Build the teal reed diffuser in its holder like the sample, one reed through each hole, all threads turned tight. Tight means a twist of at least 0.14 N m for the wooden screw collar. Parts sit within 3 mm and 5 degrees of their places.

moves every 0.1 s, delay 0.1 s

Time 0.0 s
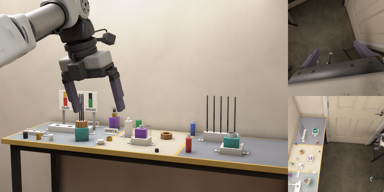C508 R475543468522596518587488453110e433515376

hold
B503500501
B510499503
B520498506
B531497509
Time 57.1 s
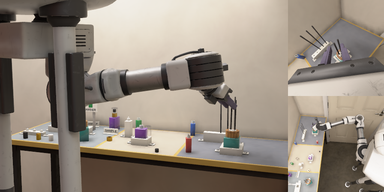C508 R582565608566560545556500417028e538522492

R488475498
R485472510500502500500
R490486533500505499500e506490539
R495500552500506499500e508495560
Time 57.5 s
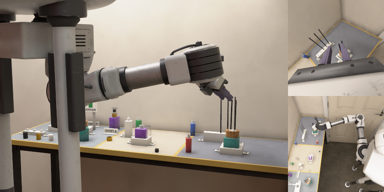C508 R577556611567560544554500416028e537518493

R496505558500506499500
R497506554501506499500
R500511550501506499500
R504518538501504499500
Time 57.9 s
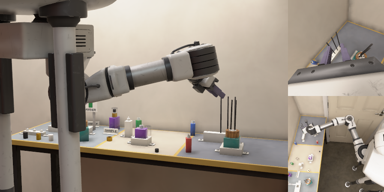C508 R576558634571559538547500412028e539518518

R508523521
R509518507
R505509501
hold
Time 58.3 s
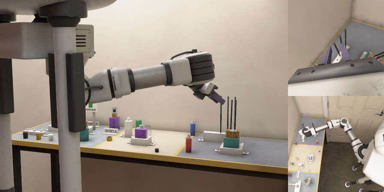C508 R578566643573558536544500410028e539524531

hold
hold
R500500500500500500472
hold
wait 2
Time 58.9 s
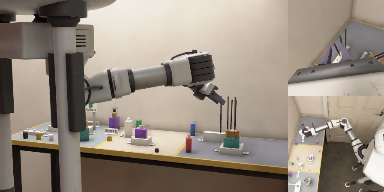C508 R578566643573558536544500410028e539524531

hold
hold
hold
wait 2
R500491500
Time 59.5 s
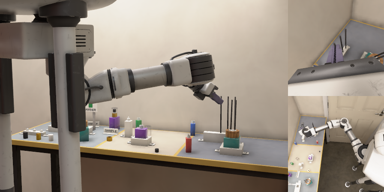C508 R578566643573558536544500410003e539524531

R500481500
R500468499
R500462497500499500500
R499470487500493500500
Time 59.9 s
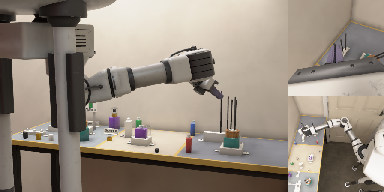C508 R578559643573558536545501410003e538521530

R499483475500485500500
R499490468500481500500
R498491467500481501500e499496442
R497491467499481501500
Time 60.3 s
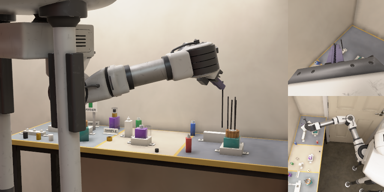C508 R578550634565558548559500420003e539517514

R498490467499480500500
R498491467500480500500
R498491467500481501500
R497491467500481501500
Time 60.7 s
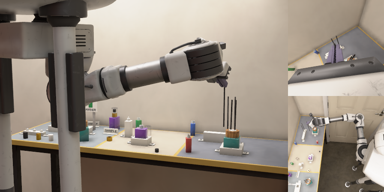C508 R577546620549559564580500439003e537517492

R497492469499482500500
R498493474500485500500
R498494481500489500500
R499497490500494500500
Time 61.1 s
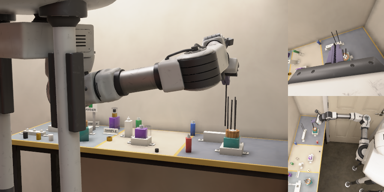C508 R576542607532559574592500461003e533521477

hold
hold
hold
hold
R508501501
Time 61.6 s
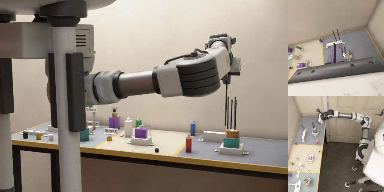C508 R576541604528559576594500466003e532524475

R516502503
R518504504
R514505503
R508505501
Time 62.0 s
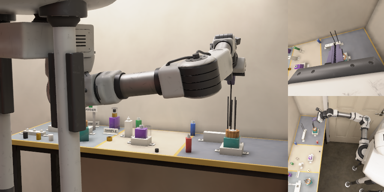C508 R581542605527560576594500466003e533525477

R503505501
R501506501
R500506500
R500506500
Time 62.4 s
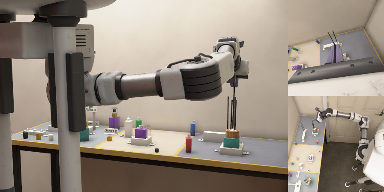C508 R583544606528559576594500466003e534527478

R500505500
R500503500
hold
hold
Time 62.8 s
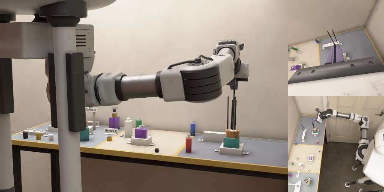C508 R583546606528559576594500466003e534528478

R500512500
R500525500
R500536500
R500539500
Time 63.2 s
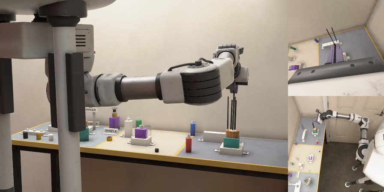C508 R583552606528559576594500466003e534530477

R499532501
R500519500
R500508499
hold
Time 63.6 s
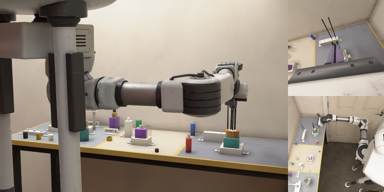C508 R583564606528559576594500466003e534536477

R500500500
hold
hold
hold
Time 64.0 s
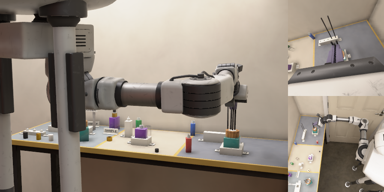C508 R583565606528559576594500466003e534537477

hold
hold
R500500500500500500525
hold
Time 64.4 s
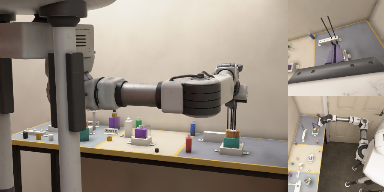C508 R583565606528559576594500466003e534537477

hold
hold
hold
hold
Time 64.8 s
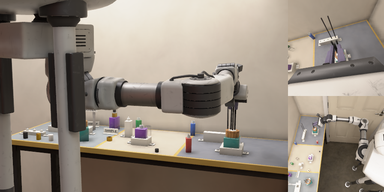C508 R583565606528559576594500466018e534537477

R500497499
R497484493500501500500
R494471490500503500500
R495473502499508501500
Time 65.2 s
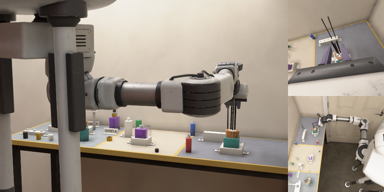C508 R583562605528559575594500465028e534535476

R498485520497514502500
R501494530497518502500
R501496531498519501500
R501497530499519500500
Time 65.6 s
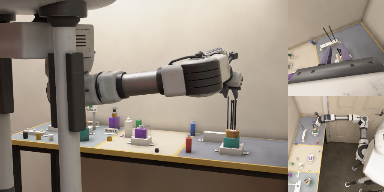C508 R581555611539562568586501449028e535524483

R501499530499518500500
R500502531500518499500
R500505531501519498500
R500507530502519498500
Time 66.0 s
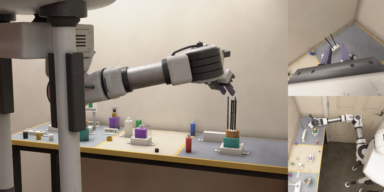C508 R582554623556563554570500428028e539518501

R501510529502518498500
R503515527502516498500
R506521524501513498500
R508523516501508498500
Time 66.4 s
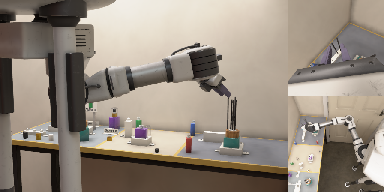C508 R582558636570560540549500413028e540520522

R508520508
R506512502500500500500
hold
hold
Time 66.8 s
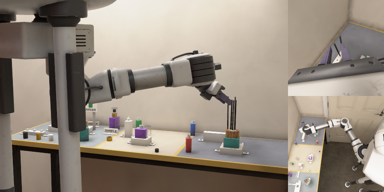C508 R585566640573558535543500410028e539525529

hold
R500500500500500500472
hold
hold
hold
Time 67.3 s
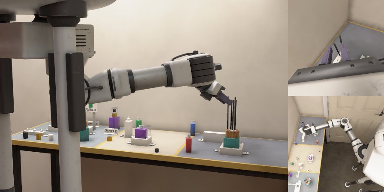C508 R585566640573558535543500410018e539525529

hold
hold
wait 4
R500492500
R500481500
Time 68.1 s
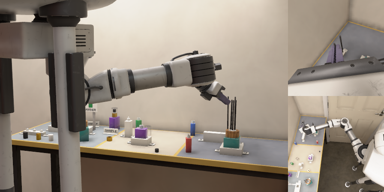C508 R585566640573558535543500410003e539525529

R500468499e497481499
R498461498500499500500
R492465489499493502500
R486475480497487503500
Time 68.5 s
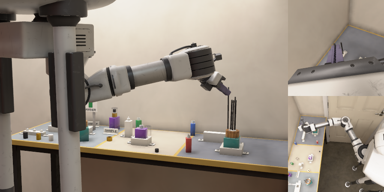C508 R585555640573558535543500410003e538518528

R485481473497483504500
R485484473498482504500
R488487472498481503500
R491490472498481502500
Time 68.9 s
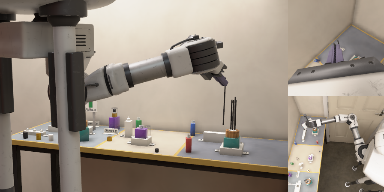C508 R578545629559564550564500424003e538514506

R493492472500481502500
R494493472501482501500
R496495471501482500500
R498496471502481499500
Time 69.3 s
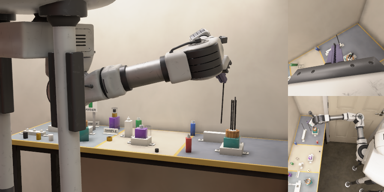C508 R576542618545565562581500441003e537517493

R501499471503482499500
R504501472503483499500
R505503478503486499500
R504503484502490498500
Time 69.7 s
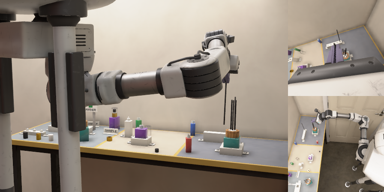C508 R576541606528562573593501464003e534527478

R502502491501495499500
hold
hold
hold
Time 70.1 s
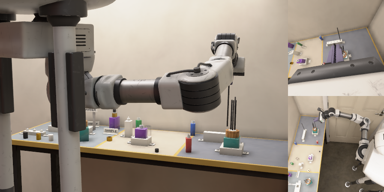C508 R577541601522560577596500472003e533532474

R508501503
R516502505
R517504505
R513505504
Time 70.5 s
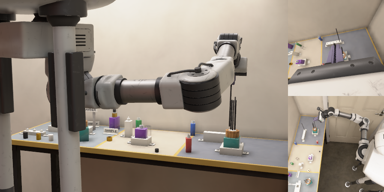C508 R580542603522560577596500472003e534533477

R508505502
R503505501
R501506500
R500506500
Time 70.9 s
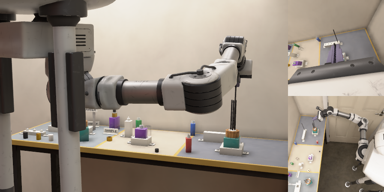C508 R584544604522560577596500472003e535534478

R500506500
R500505500
R500504500
hold
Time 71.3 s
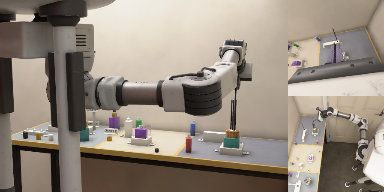C508 R584546604522560577596500472003e535535478

hold
hold
R500511500
R500524500
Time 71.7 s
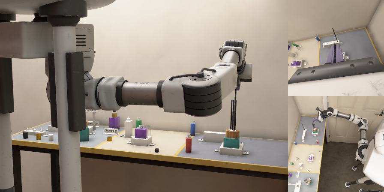C508 R584547604522560577596500472003e535535478

R501536500
R500539501
R500532500
R500519500
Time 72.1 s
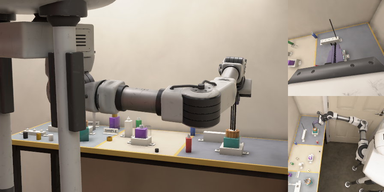C508 R584563604522560577596500472003e534544477

R500508500
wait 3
R500500500500500500525
hold
hold
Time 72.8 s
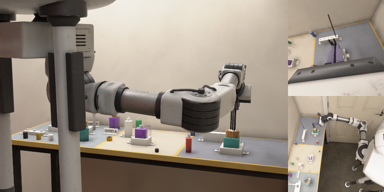C508 R584565604522560577596500472003e534545477

hold
hold
hold
R499491496
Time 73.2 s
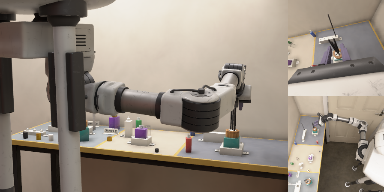C508 R584565604522560577596500472028e534545477

R497475489500502500500
R497470492499506501500
R499480506497512502500
R502492520496517502500
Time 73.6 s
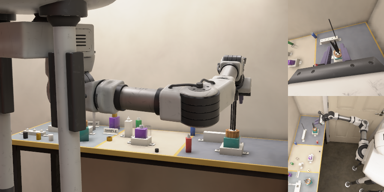C508 R583557601525560576595501468028e533540475

R503496524496519502500
R504496523497519502500
R504497522497519502500
R503499523498519501500
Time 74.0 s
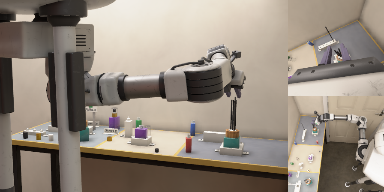C508 R585554611543565562582501443028e538525489

R503500524498519500500
R504501523499520500500
R503502523500519499500
R503503522501519498500
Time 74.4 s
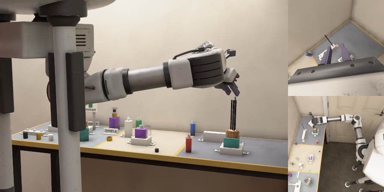C508 R586554620556567549565500424028e539521501

R503504523502519497500
R503506522502519496500
R502506522502519495500
R504510521502518496500
